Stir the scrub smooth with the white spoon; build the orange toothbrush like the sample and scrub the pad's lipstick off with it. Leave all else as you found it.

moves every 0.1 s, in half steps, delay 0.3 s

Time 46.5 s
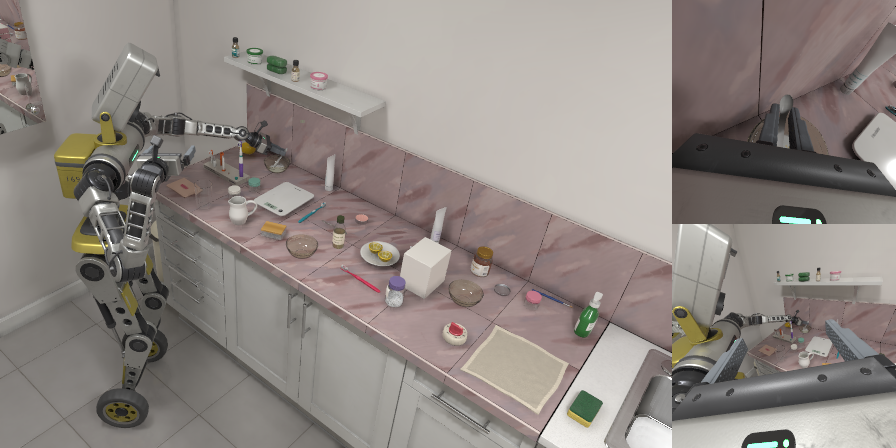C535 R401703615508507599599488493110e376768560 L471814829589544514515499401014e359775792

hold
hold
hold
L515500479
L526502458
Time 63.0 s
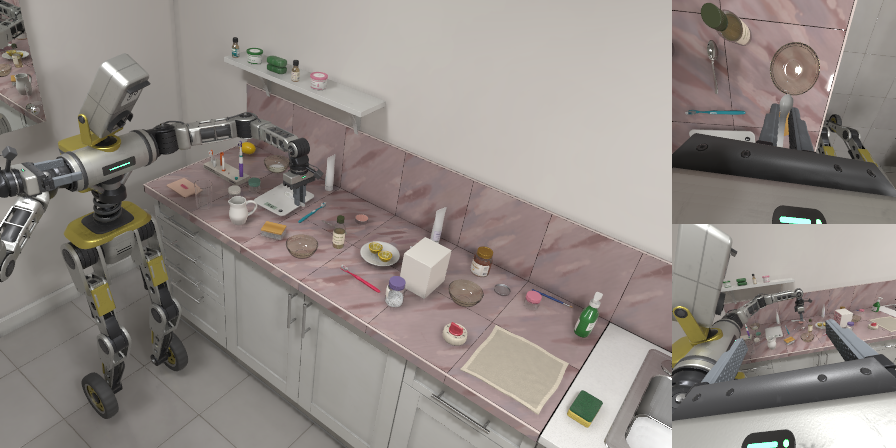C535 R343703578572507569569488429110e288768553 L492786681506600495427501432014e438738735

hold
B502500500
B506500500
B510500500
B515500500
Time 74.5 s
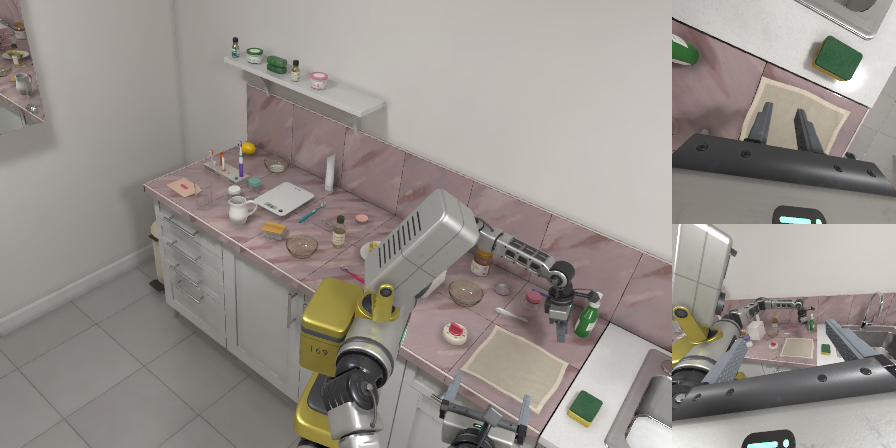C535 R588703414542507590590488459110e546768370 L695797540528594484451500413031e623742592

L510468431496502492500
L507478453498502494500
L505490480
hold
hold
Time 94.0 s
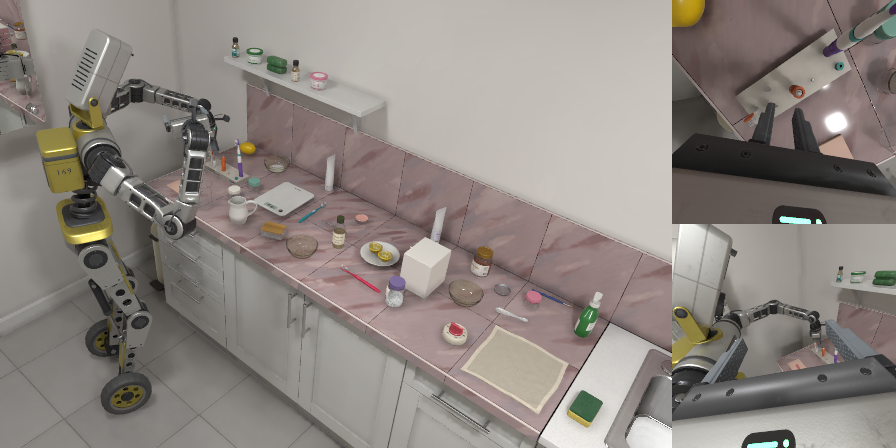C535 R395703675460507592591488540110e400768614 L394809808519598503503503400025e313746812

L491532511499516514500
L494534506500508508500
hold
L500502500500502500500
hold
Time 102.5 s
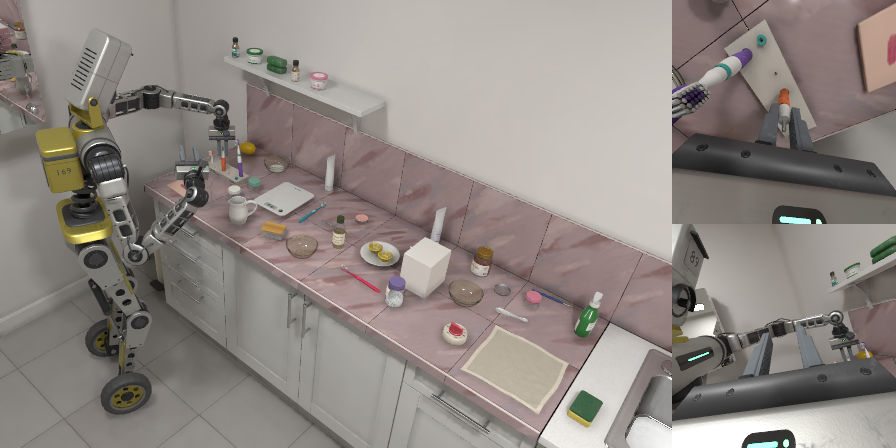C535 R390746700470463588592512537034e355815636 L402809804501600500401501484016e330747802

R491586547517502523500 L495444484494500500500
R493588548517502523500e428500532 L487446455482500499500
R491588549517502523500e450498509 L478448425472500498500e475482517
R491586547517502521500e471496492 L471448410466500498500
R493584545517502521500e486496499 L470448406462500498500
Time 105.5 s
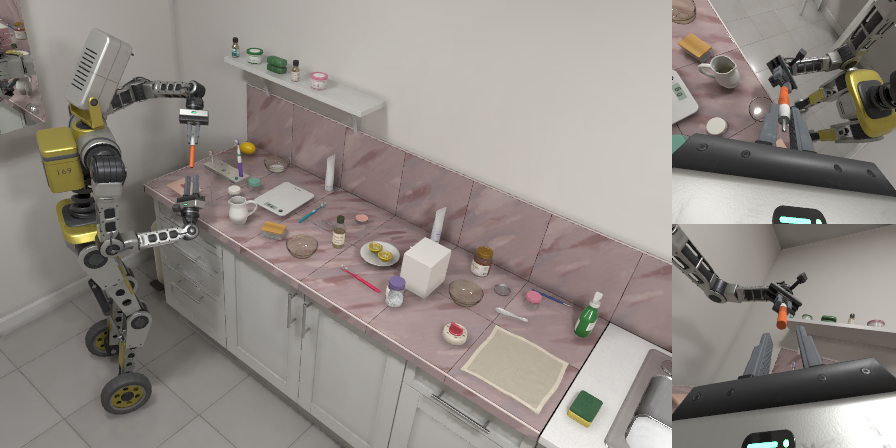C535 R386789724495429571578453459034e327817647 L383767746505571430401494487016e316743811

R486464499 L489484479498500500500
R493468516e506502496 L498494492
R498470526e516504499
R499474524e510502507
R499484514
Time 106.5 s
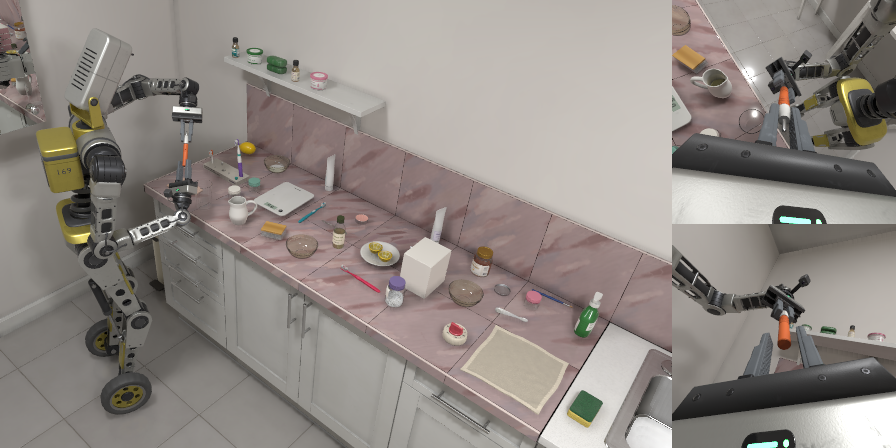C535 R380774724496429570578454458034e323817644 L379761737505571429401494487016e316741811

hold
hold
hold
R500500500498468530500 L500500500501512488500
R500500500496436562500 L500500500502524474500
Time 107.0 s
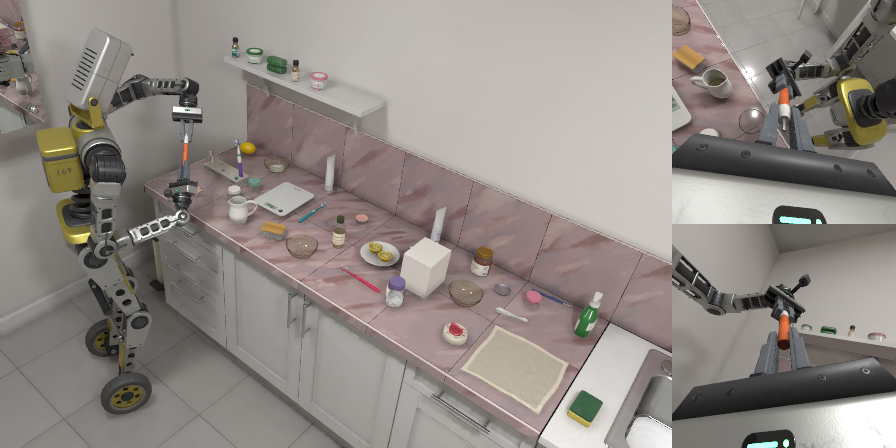C535 R380774724496429570578454458015e323817644 L379761737505571429401494487016e316741811

R500502500494424576500 L500500500502530470500
R500502500494422576500 L500500500502530470500
R500500500494422576500 L500498500502530470500
R500500500494424574500 L500500500502528470500
R500502500494424574500 L500500500502528470500
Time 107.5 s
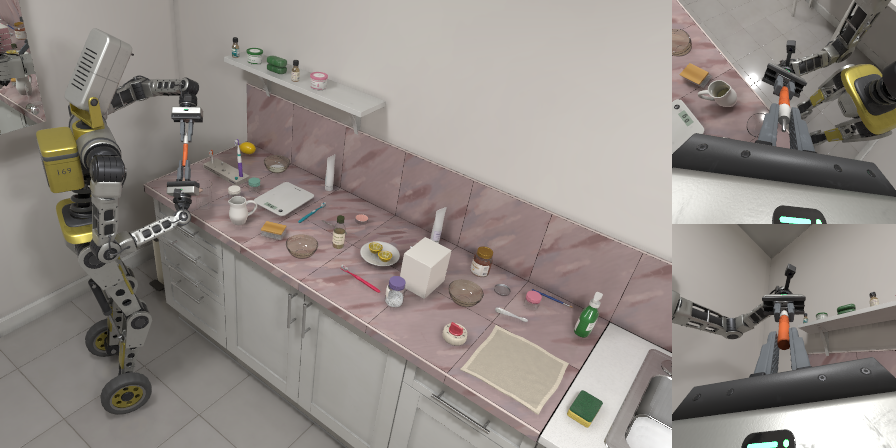C535 R380774724496429570600494500015e330817636 L379761737505571430401511505016e317743810

R500502500494422576500 L500500502502530468500
R500500500494422576500 L502500502502530468500
R500500500494424574500 L502498500502530470500
R500500498494424574500e554482465 L500498500502530470500
R500502498494422576500 L500500500502528470500
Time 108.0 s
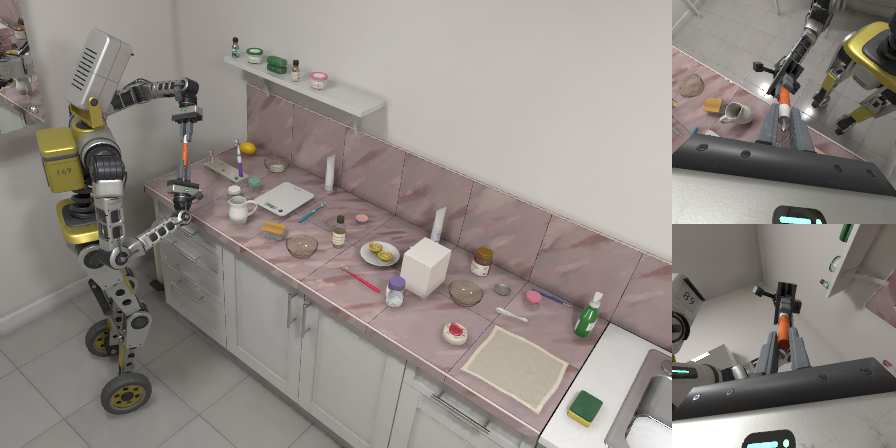C535 R380774724496429570556556561015e342815626 L379761737505571430413538532016e318747810

R500502500494422576500 L500500502502528470500e500502500
R500500500494422574500 L500498502502530470500
R500500498494422574500 L500498502502530470500
R500500498494422574500 L500500500502530470500
R500500498494422574500 L500500500504530470500
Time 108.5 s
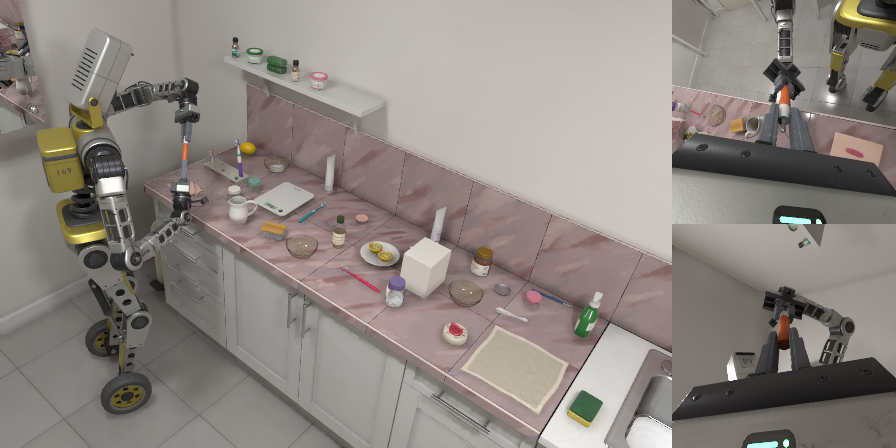C535 R380774724496429570459565564015e356810619 L379761737505571430439558554016e318748810

R500500498494424574500 L500500502504530470500
R500500500494424574500 L500500502504530470500
R500500500496422576500 L500500502504530470500
R500500498496422576500 L500500502504530470500
R500500498494424574500 L500500502502530472500
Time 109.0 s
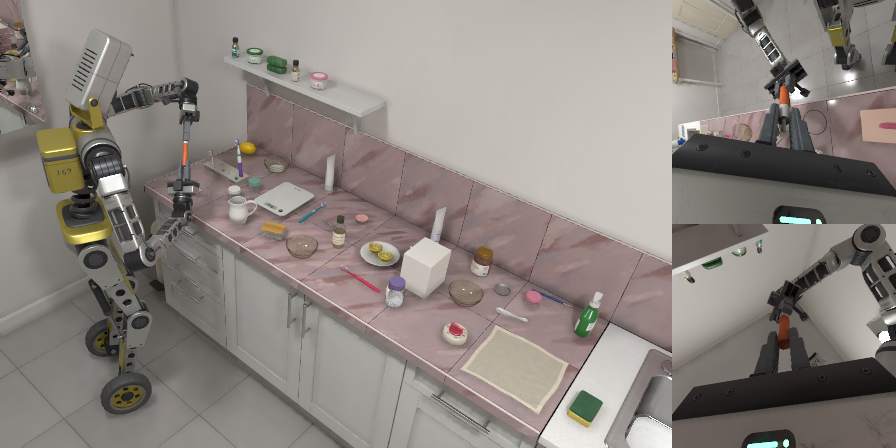C535 R380774724496429570401513507015e368804615 L379761737506570429476570567016e319751809

R500500498496424574500 L498500502504532472500
R500500498496422576500 L498498502504532470500
R500500498496422576500 L500498502502530470500
R500500498496424576500 L500498502502530470500
R500500498496424576500 L498498502502530470500
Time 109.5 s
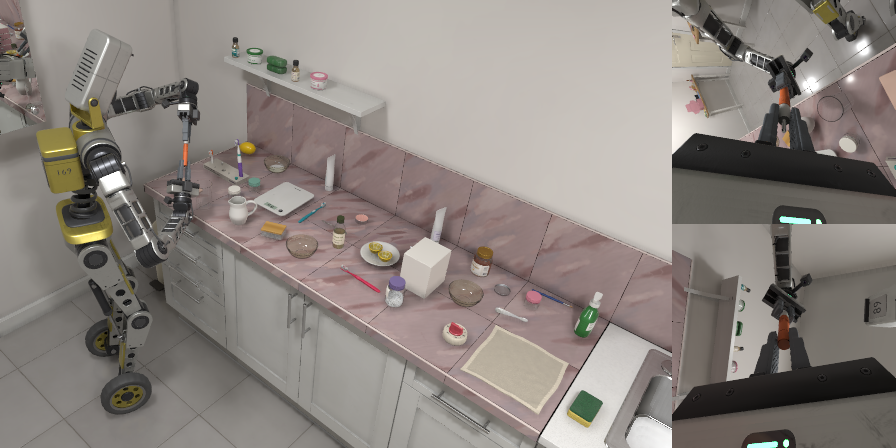C535 R380774724496429570436448444015e378798615 L379761737505571430516569571016e320754808

R500500498496428570500 L498498502502528472500
R500502498499456544500 L500498502501518484500
R500502498499484516500 L500498500
L500498500500500500500
L498498502
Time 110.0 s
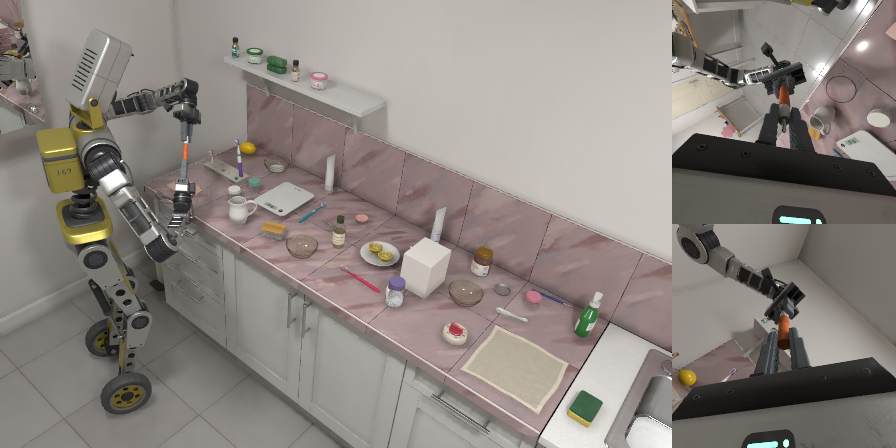C535 R380774724495429570525431432015e385793616 L379761737506571429551558563016e321757807

hold
hold
hold
R500502498502502500511
hold
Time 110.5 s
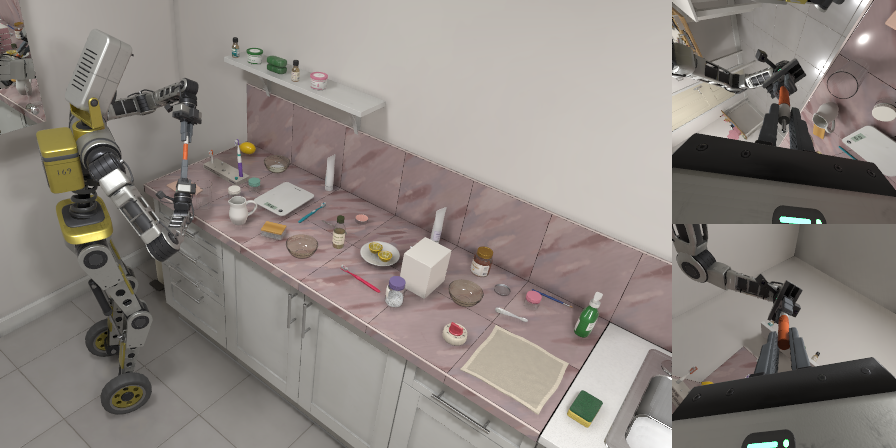C535 R380774724495429571529432433015e385792616 L379761737506571429553558562016e321757807

hold
R500498500
R500498500501516482500 L500500498499484518500e500486502
R500498500503546454500 L500500498497454546500
R500500500504568434500 L500500500494432566500
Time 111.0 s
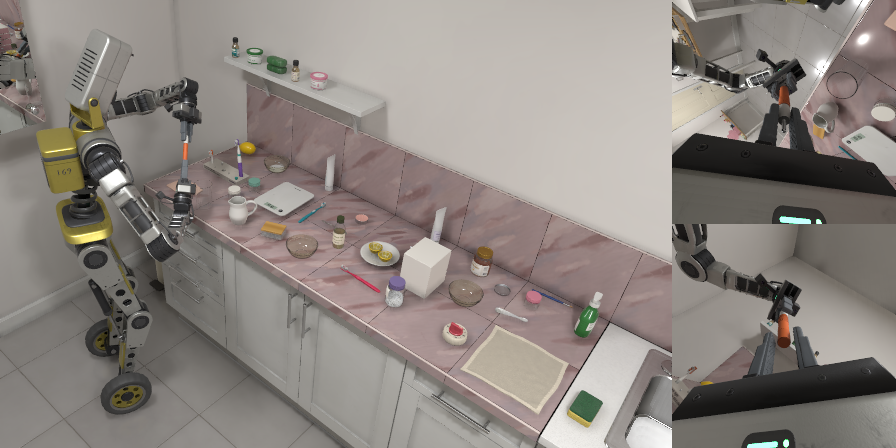C535 R380774724496429570529432433026e384793616 L379760737506571429552558562016e321756807

R498502502504576428500 L500500500494426572500
R498500502504576426500 L500500500494426574500
R500500500506574426500e476516497 L500500500494426574500
R500500500506574426500 L500500500494424574500
R500500500504576426500 L500500502494424574500
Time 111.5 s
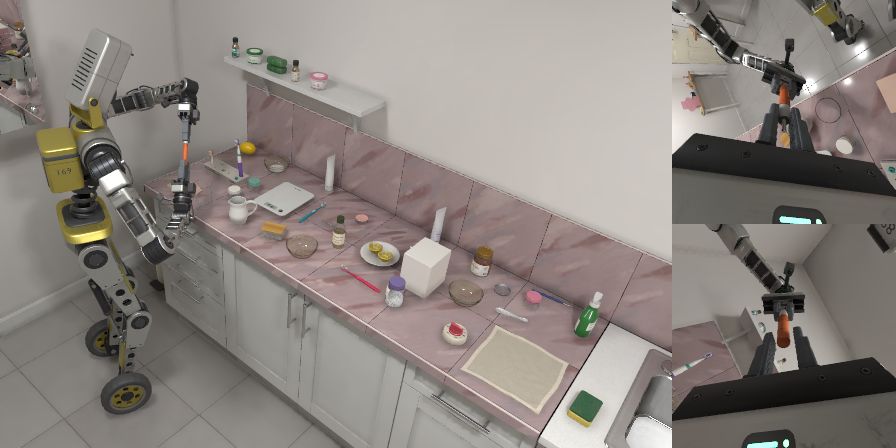C535 R380774724496429570459437434026e378797615 L379760737505571430484570570016e319751809

R500500500504576426500 L500500500492424575500e490474507
R500498500506576426500 L500498500492424575500
R500500500506576426500 L500498500494426574500
R500500500504574426500 L500500500494426574500
R500500500504574428500 L500500500494424574500
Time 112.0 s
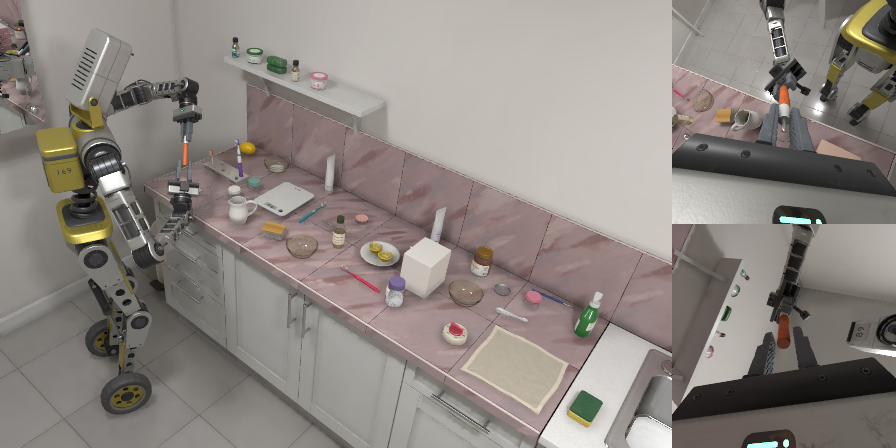C535 R380774724496429570401492486026e369803615 L379761737505571429409532525016e317744810

R500500500506574428500 L500500500494424574500e490466503
R500500500506576426500 L500500500494426574500
R500500500506576426500 L500500500494426574500
R500500500504574428500 L500500500494424574500
R500500500504574428500 L500498500494424574500
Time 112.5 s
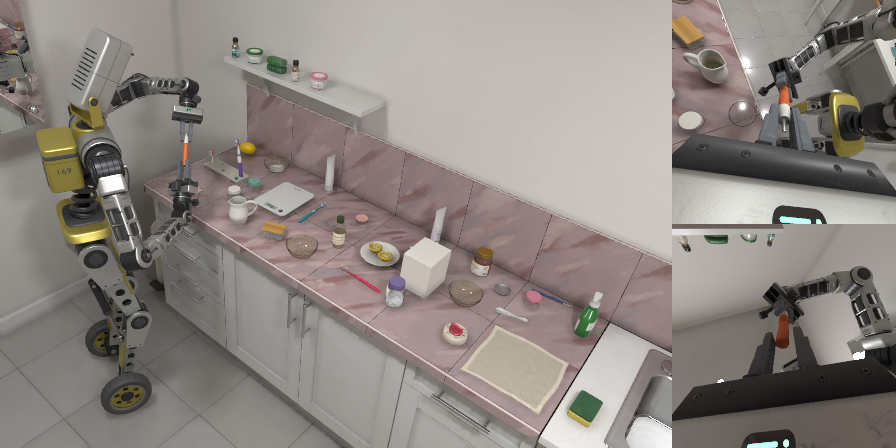C535 R380774724496429570432554550026e358809618 L379761737505571430416465459016e315737811

R500500498506576426500 L500498500494426574500
R500500500506576426500 L500500502494426574500
R500500500506574426500e457512527 L500500500494424574500
R500500500504574426500 L500500500494424574500
R500500500504574428500 L500500500494426574500
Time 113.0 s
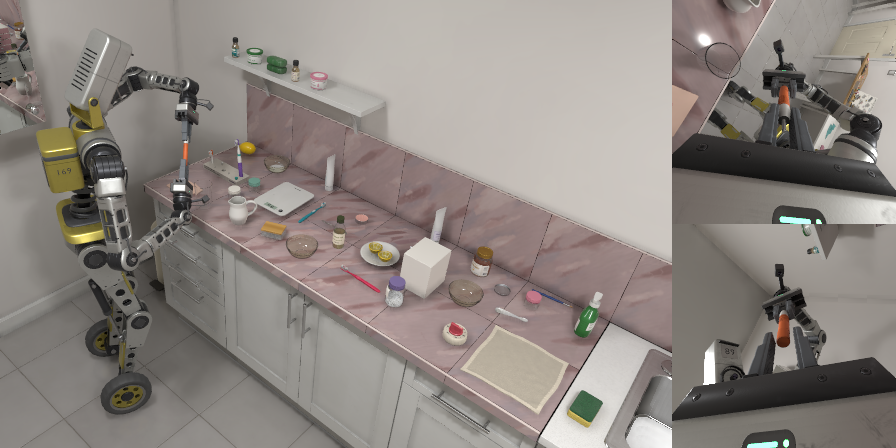C535 R380774724496429570525567570026e344814624 L379760737505571429499429429016e314730811

R500500500506574428500 L500500500494426574500e495462490
R500500500506574426500 L500500500494426574500
R500500500506576426500 L500500500494426574500
R500500500505558442500 L500500500495442558500
R500500500500528472500 L500500500500472528500
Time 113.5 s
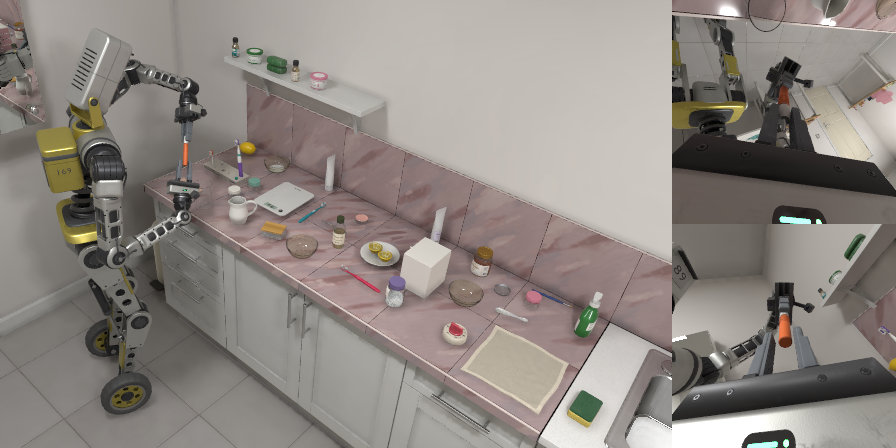C535 R380774724496429570594520526026e333817633 L379761737505571429583457463016e312721809

L500500500500492508500
hold
hold
hold
hold
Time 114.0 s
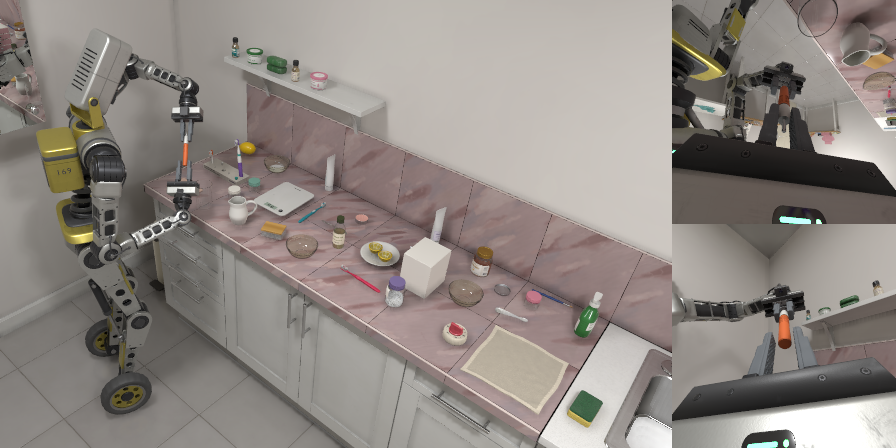C535 R380774724496429571599487493026e328817638 L379761737505571430599488496016e312717808

R500500500502500500474
hold
R500500502500500500500
hold
R500498500499482518500 L500500500501516484500
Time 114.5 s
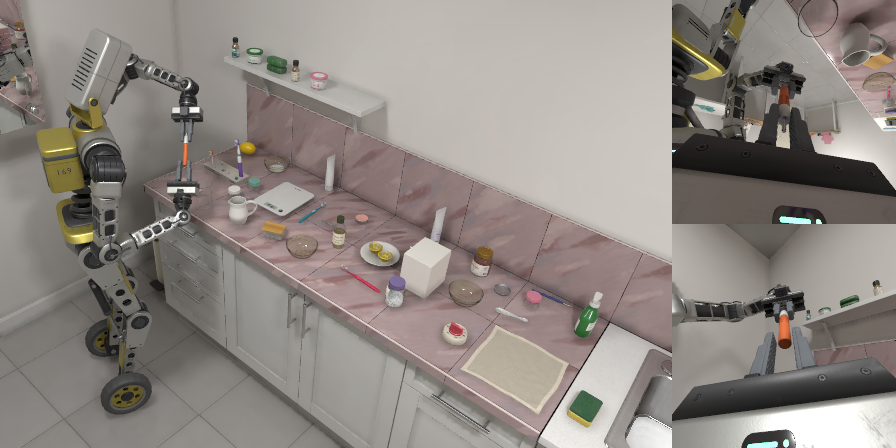C535 R380774724496429570599487493016e328817638 L379761737505571430599488495016e312717808

R500500500497452548500 L500500498503544456500
R500500500496432568500 L500500498504564436500
R500500500494426574500e547492455 L500500500504570430500
R500500500494424574500 L500500500504570430500
R500500500494424574500 L502500500504570430500
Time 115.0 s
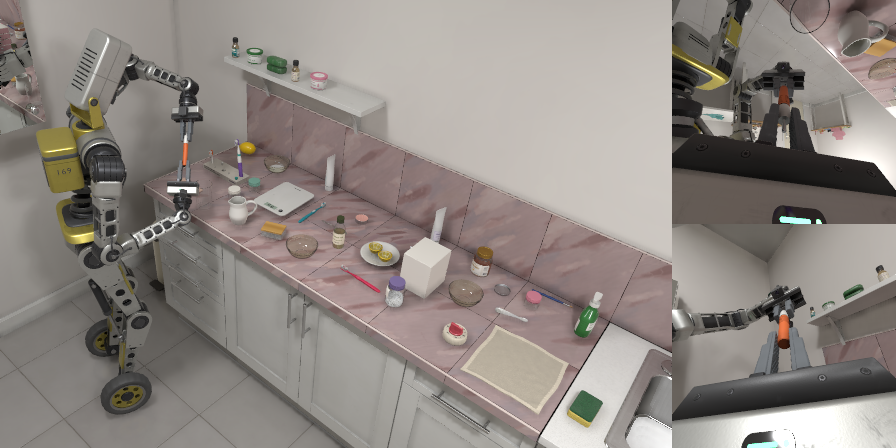C535 R380774724496429570598510516016e333817633 L379760737505571430591468474016e312721809

R500500500494424576500 L502500500504570430500
R500500500494424576500 L500500500504570428500e504524504
R498500500494422574500 L500500500506570428500
R500500500496422574500 L500500500506568430500
R500500500494424574500 L502502502506568430500
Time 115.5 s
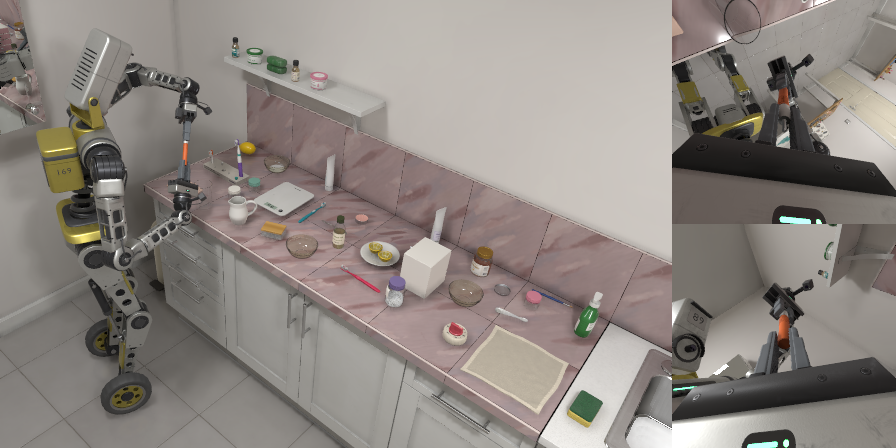C535 R380774724496429570537564567016e346814623 L379760737504571429522430432016e314729810

R500500500494424574500 L500502502506570430500
R498500500494424574500 L500500500506572430500
R500500500496424574500 L500500500506570430500
R500500500494422574500 L500500500506570430500
R500500500494422574500 L500500500506570428500e506516498
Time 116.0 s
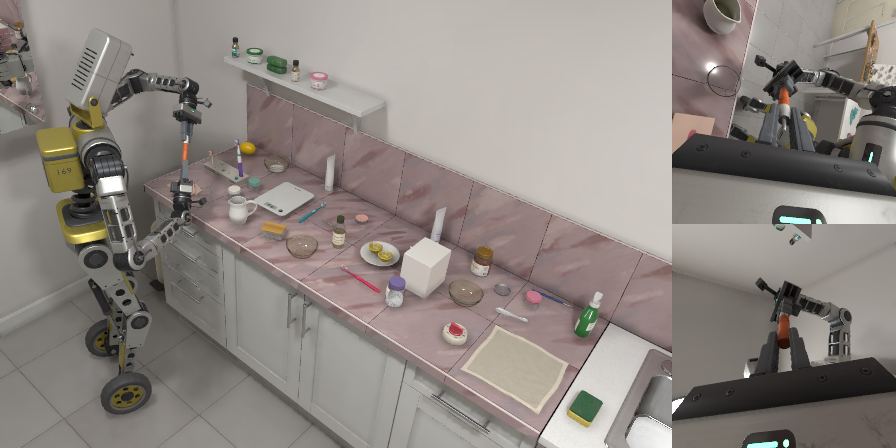C535 R380774724496429570441558556016e358809617 L379760737505570429435449444016e315737811

R500500498494424574500 L500500500506570428500
R500498498494424574500 L500500500506570430500
R500498500496424574500 L500500500508572429500
R500500500496424576500 L500500500508572429500
R500500500494424574500 L500500500506572432500
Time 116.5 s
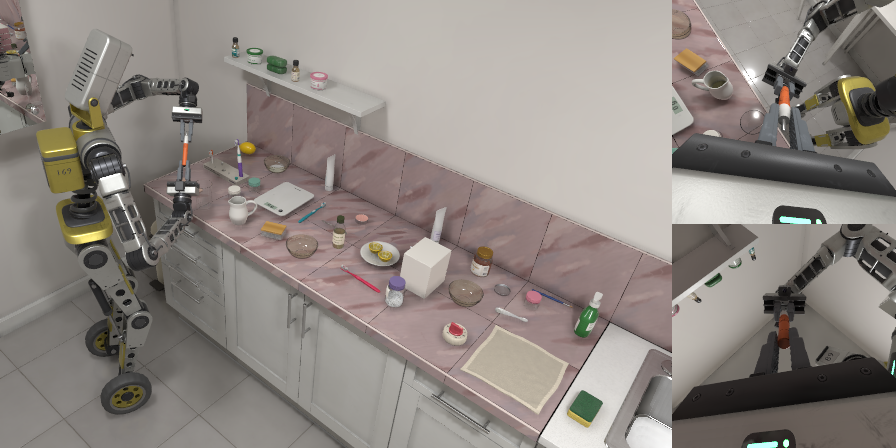C535 R380774724496429570400499493016e370803615 L379761737506570429400510501016e317744811

R500500500494422574500 L498500500506572432500
R500500500496422574500 L498500500506572432500
R500500500494424574500 L500500500506572432500e506514496
R500500500494424576500 L500500500506572430500
R500500500494424576500 L500500500506572430500
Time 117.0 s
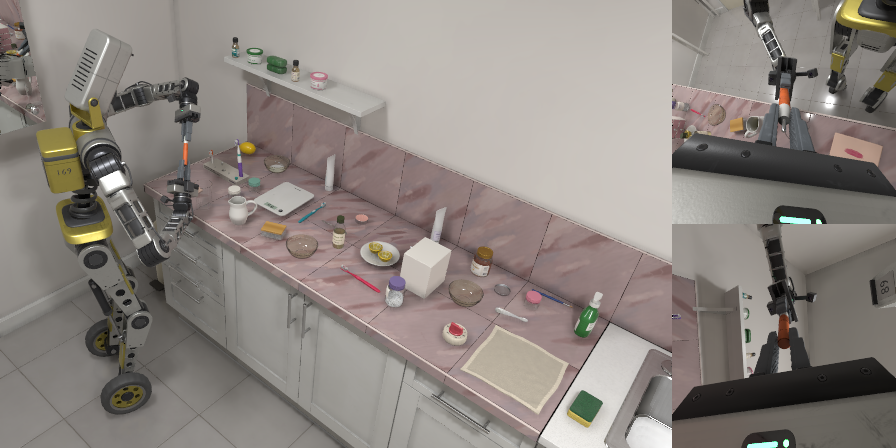C535 R380774724496429570452440436016e380797615 L379760737505571430447562558016e319750809

R500502500497440558500 L500500500505556444500
R500500500498470530500 L500500500502528472500
L500500500500508492500
R500500500500498502500
R500500500 L500500500
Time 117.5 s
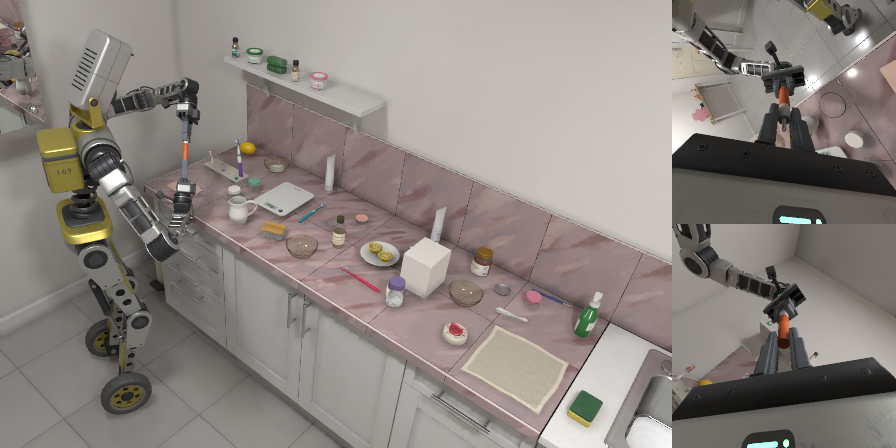C535 R380774724496429570535433434016e385792616 L379761737505571430525567570016e321754808

hold
hold
R500500500500500500518
hold
hold
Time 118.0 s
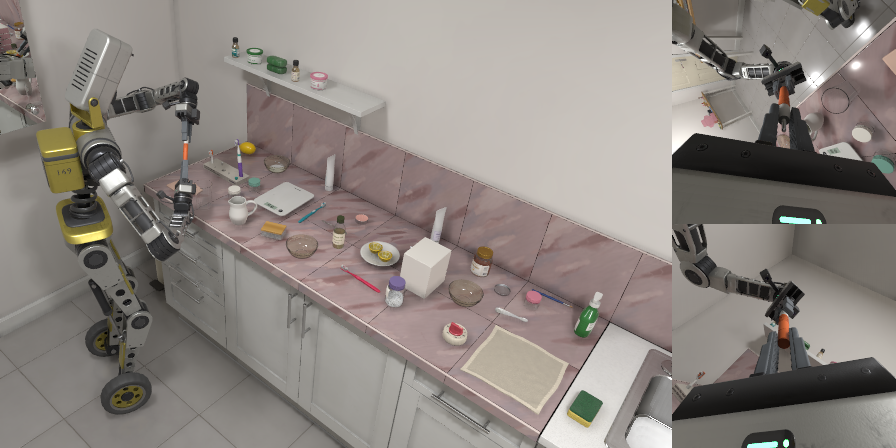C535 R380774724496429570537434435016e385792616 L379761737505571430526567570016e320754808

hold
R499510488 L500500500499482518500
R500530470 L500500500497450548500
R507548452 L500498500494428570500
R515554441496500500500 L500498500492422577500
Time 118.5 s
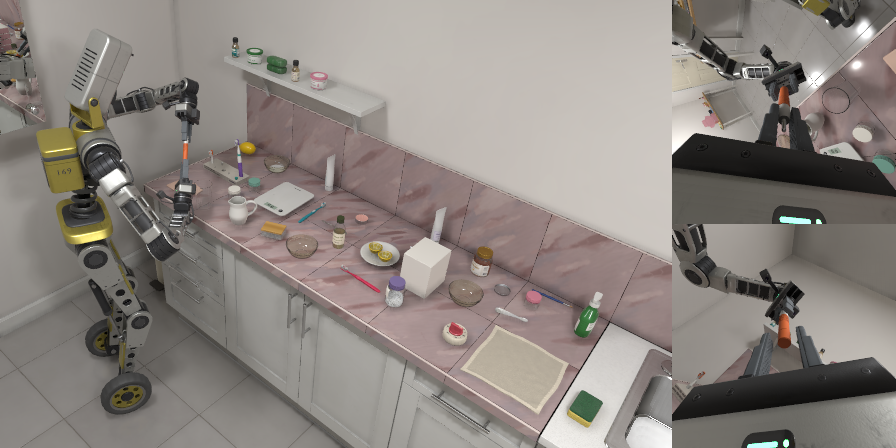C535 R380774724496429570537434435034e385792616 L379761737505571430524568570016e320754808

R533546440486502503500e499462456 L500500500493422579500
R561526444476506505500e507438444 L500500500495422578500
R581512447468508506500 L500500500495422578500
R585508449464510506500 L500500500495420578500
R583508449464510506500 L500500500495420578500
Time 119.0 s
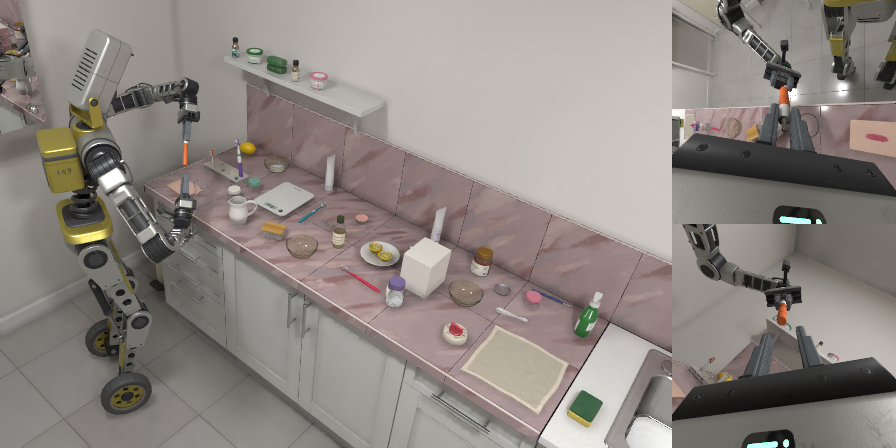C535 R385786710498434575538430440034e384783605 L379760737505571429436557552016e318748810

R585508449466508506500 L500500500495420578500
R585510449466508508500 L500500500493422579500e488466505
R585510447464510508500 L500500500492422577500
R583510447464510506500 L500500500494420576500
R583510447464510506500 L500500500495420578500
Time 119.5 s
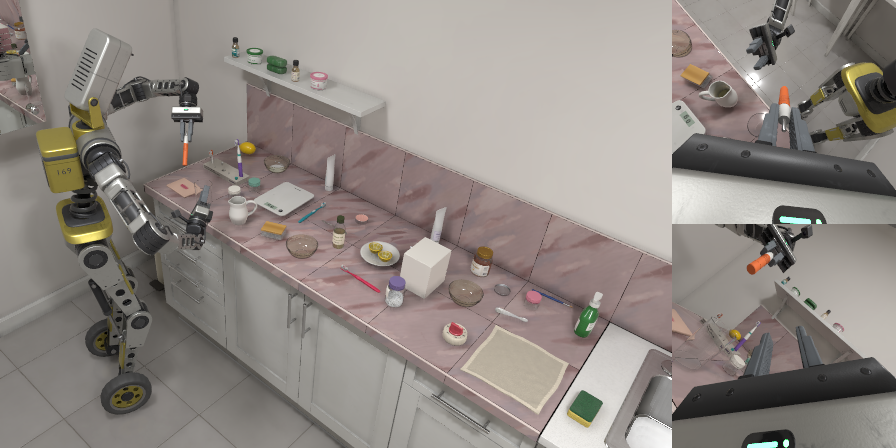C535 R408788696508462592538416462034e383763591 L379761737505571430401492485016e316741811

R577508449468508506500 L505504512498436562500
R566506456472506506500 L510514529506460534500
R544506471482506503500 L517522549515476515500
R519504487492504500500 L524528565521480511500
L526532571523480511500
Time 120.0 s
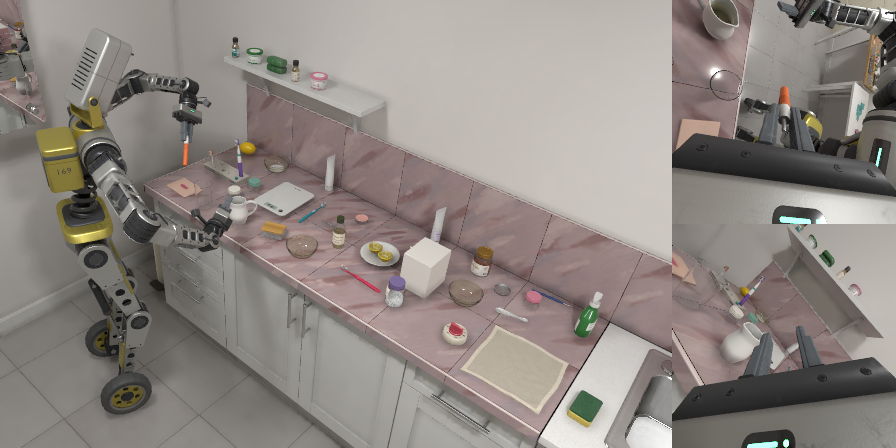C535 R430791682517494598541410487034e380751586 L380761739506572431453441435016e314734811

L526534573525480511500
R500498502 L526534575525478511500e506480494
L526532575525478511500
R500500500 L526532577525478511500
L526534575525478511500
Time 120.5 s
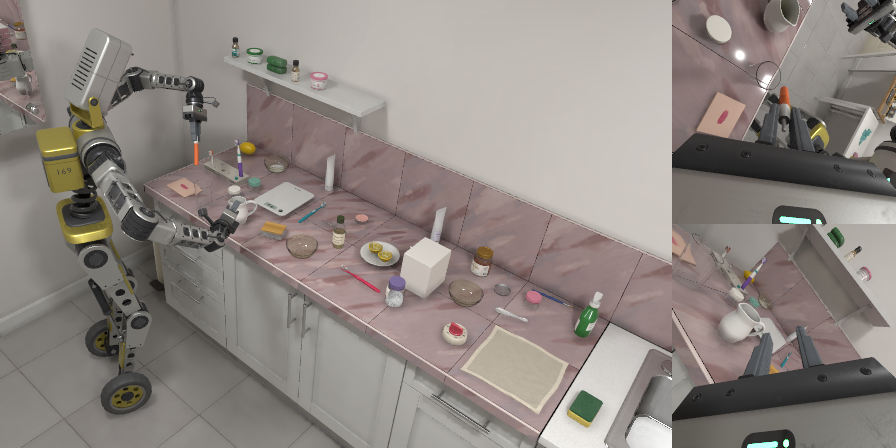C535 R434791679519500598542410492034e379750586 L386769757510585448473452417016e314731811

L526532575525478511500
L524530575525478511500
L524532575525478509500
L524532577525478509500
L524532577523478511500
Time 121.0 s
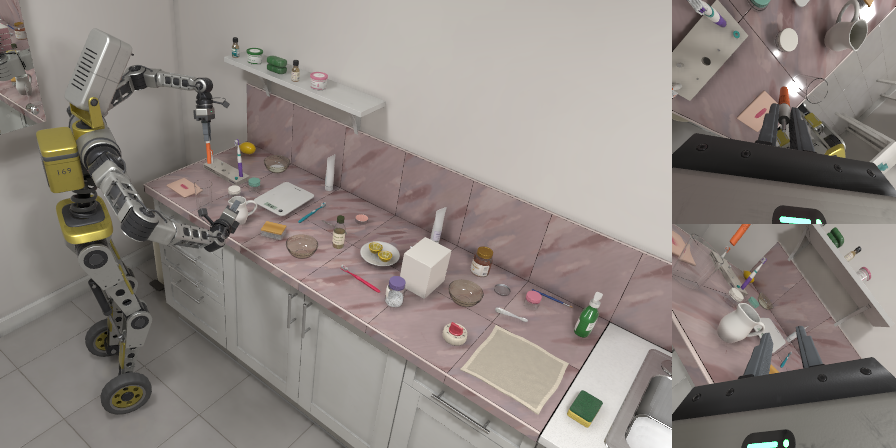C535 R434791679519500598542410491034e379750586 L394778777509595470496471404016e319729808

L524530575523478511500
L520536567523480509500
L515548553518484507500
L512558533512490505500
L507558514
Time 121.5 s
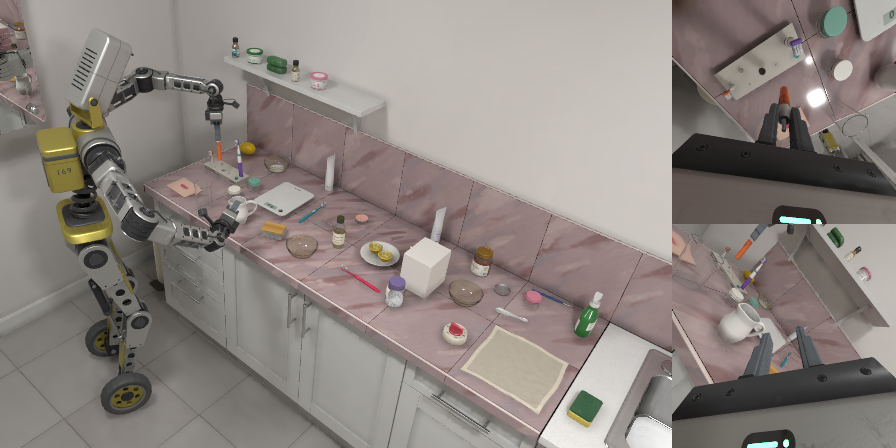C535 R434791679519500598542410491034e379750586 L400787798503600493518492402016e327730803

L502544502
L498522500
hold
L500500500500498500500
L500498498
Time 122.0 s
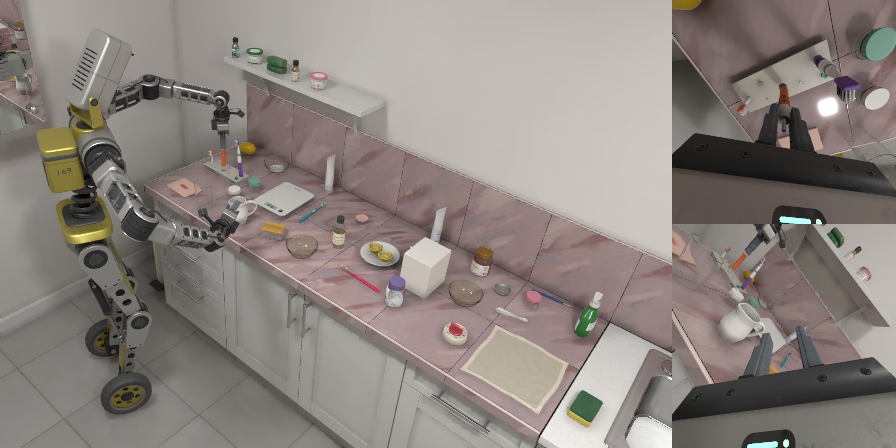C535 R434791679519500598542410491034e379750586 L402800804500600500524500403016e330736801

hold
hold
hold
L498510504
L494518504
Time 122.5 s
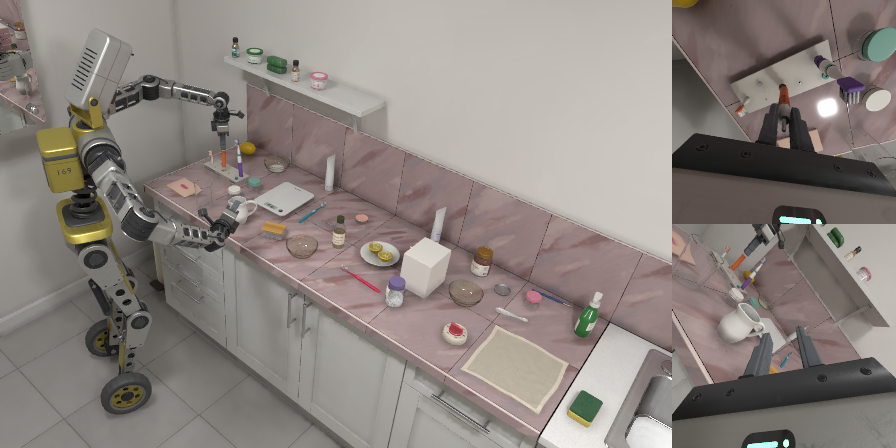C535 R434791679519499598542410491034e379750586 L402800804500600500525500403016e330735801

L494520504
L498518502
L502518500
L502518498
L500512498
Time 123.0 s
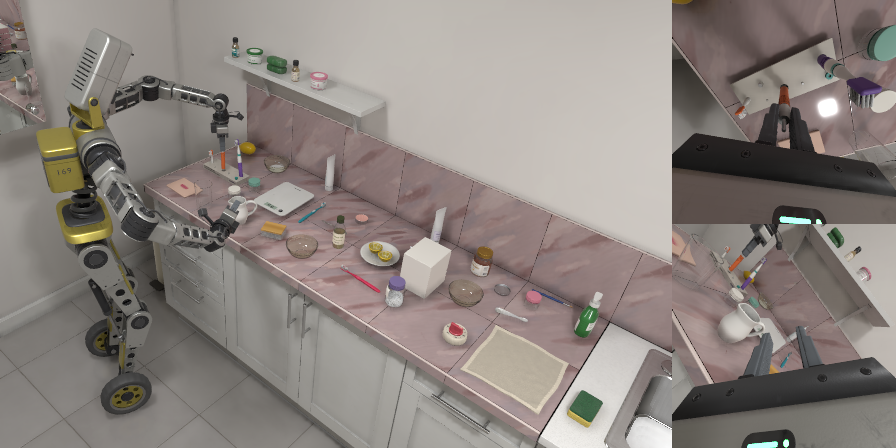C535 R434791679519500598542410491034e379750586 L401803804500600500525500403016e330737802

hold
hold
hold
hold
L500512500
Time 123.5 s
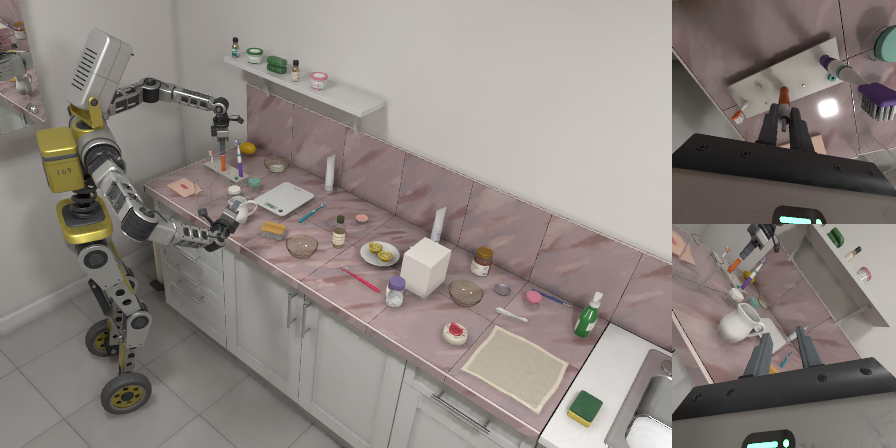C535 R434791679519499598542410491034e379750586 L401807804500600501525500403016e330739802

L500522500
L500518500
hold
hold
hold
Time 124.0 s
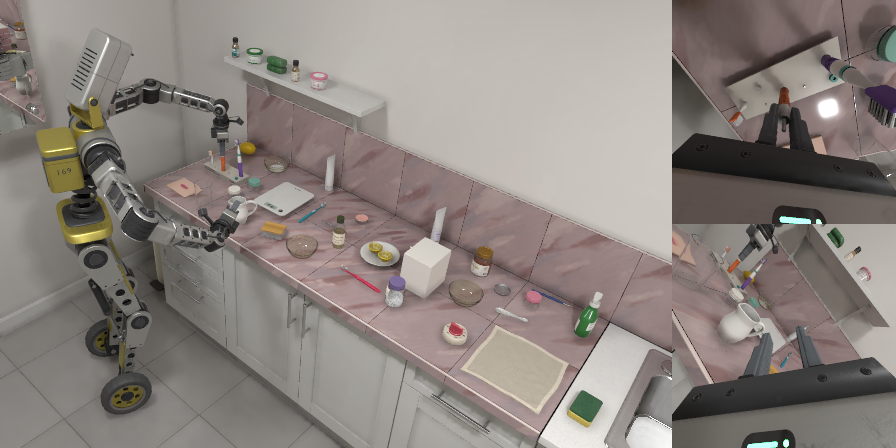C535 R434791679519500598542410491034e379750586 L401809804500600500525500403016e330740801

hold
L500500500500500500510
hold
hold
hold
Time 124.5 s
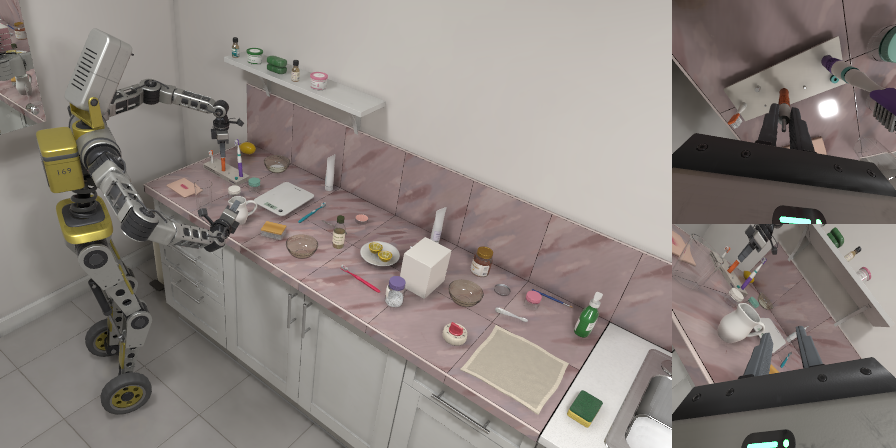C535 R434791679519499598542410491034e379750586 L401810804501600500525500403016e330740801

L500486500
L500460500
L500440502
L500432500
L504438496502498496495e492464500
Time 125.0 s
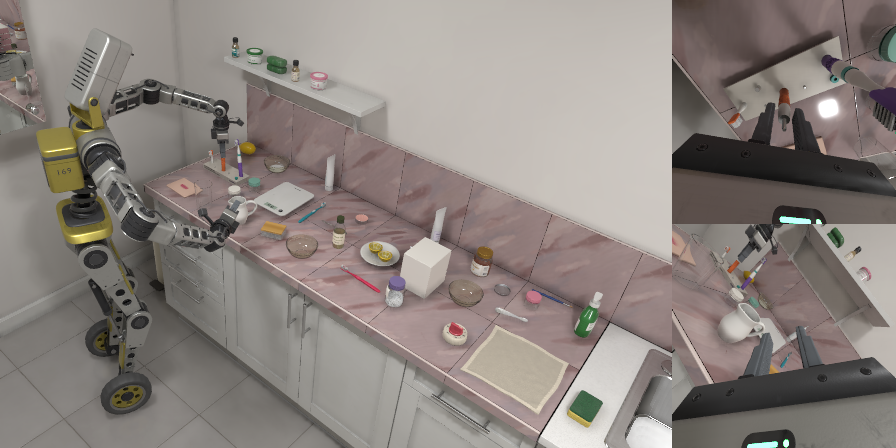C535 R434791679519500598542410491034e379750586 L401808804500600500525500403026e330738802

L507454488505494490500e484466505
L511478481509488481500e479474511
L515502475513484475500
L516516471514482473500
L516520471514482471500
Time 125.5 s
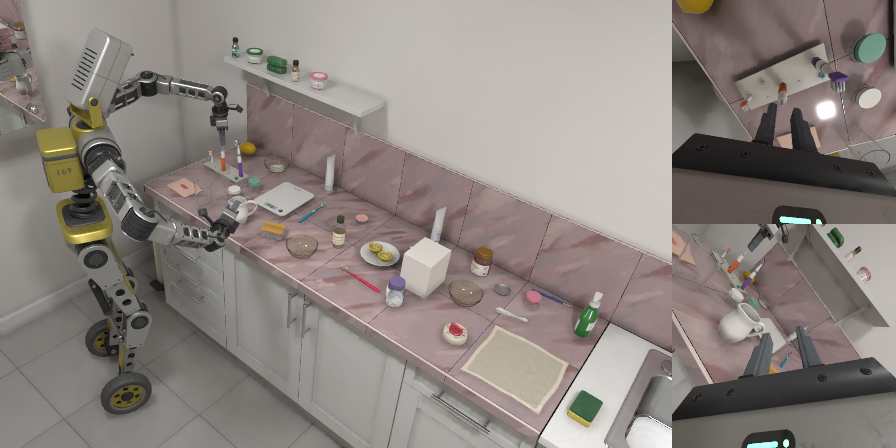C535 R434791679519499598542410491034e379750586 L403793802506600503528501404021e327730803

L516518471514482471500
L514518471512480471500
L516518469512480471500
L516516469514482471500
L514518471514482471500
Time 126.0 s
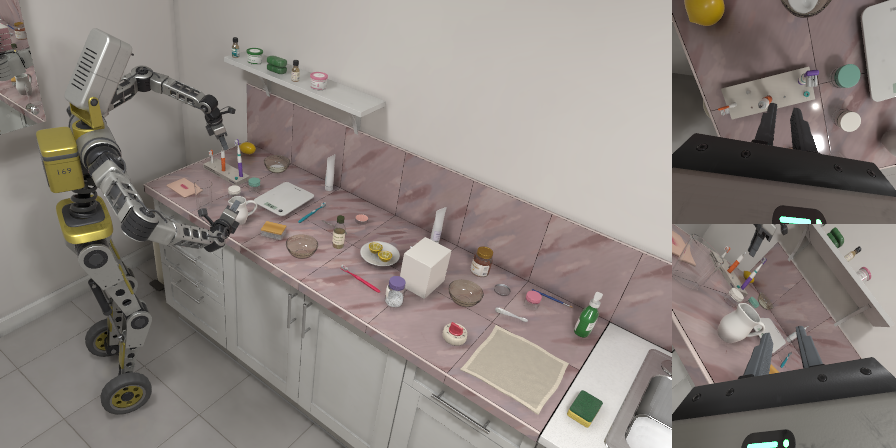C535 R434791679519499598542410491034e379750586 L407797795530594519545504411021e323728805

L514518471514482471500
L512534469511484475500
L508566467507490484500e537536478
L509580479504494492500
L516570497
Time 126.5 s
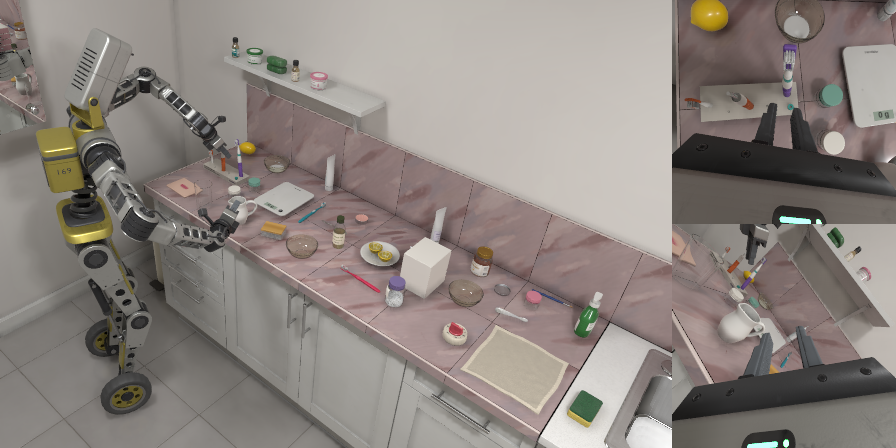C535 R434791679519500598542410491034e379750586 L411802787548579537560501420021e329731801

L516546507
L506522506
hold
L500498500
hold
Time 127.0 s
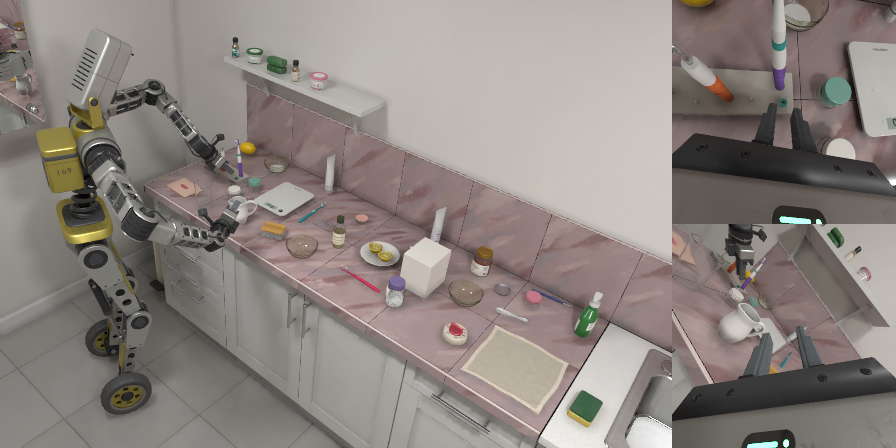C535 R434791679519500598542410491034e379750586 L414818784551576541563500422021e335740797

hold
hold
L511514509
L519530517
L523536517502500500500
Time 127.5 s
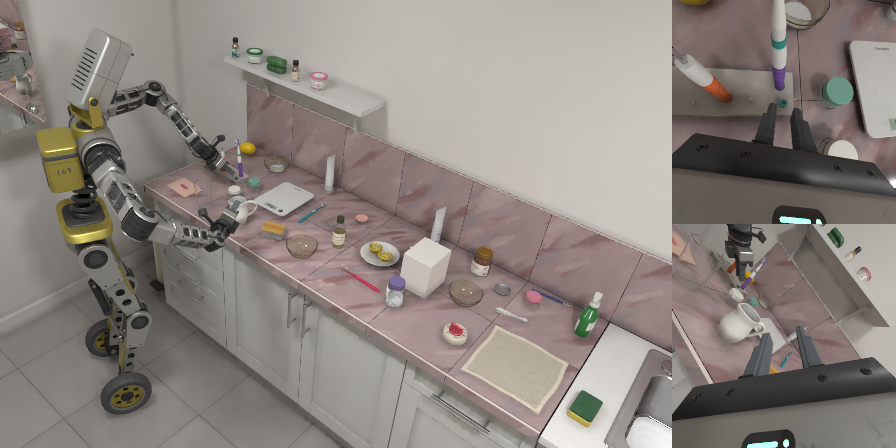C535 R434791679519499598542410491034e379750586 L414818784551576541563500422021e335740797

L521532517
L515524513
L510514507
hold
hold
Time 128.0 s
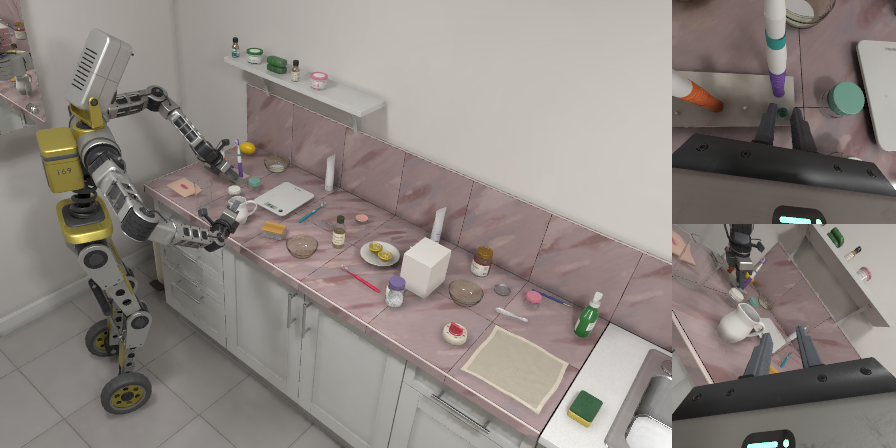C535 R434791679519500598542410491034e379750586 L419825788551575541563500422021e337746795

L500500500500500498479
hold
hold
hold
hold
